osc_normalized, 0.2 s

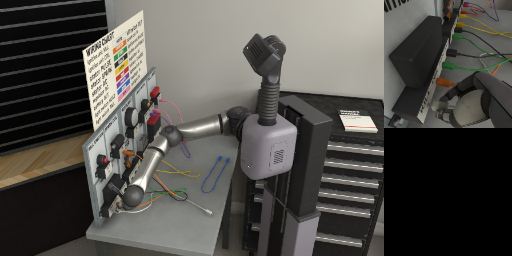R 589 -190 61, 59 -33 -74, -71 -64 -28, 1, tips 8 29 104, 14 48 105, 5 38 53, -8 37 47. Base. Camera 809 1054 1122, -35 -80 -49, -91 40 -1

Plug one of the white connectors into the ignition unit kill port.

[0.020, -0.004, 0.000, 0.014, -0.001, -0.044, 1.00, 0.018, 0.101, -0.082, 0.026, -0.088, -0.088, 0.000, 0.000, 0.007, 0.000, 0.000, 0.000, 0.000, 0.000, 0.000]
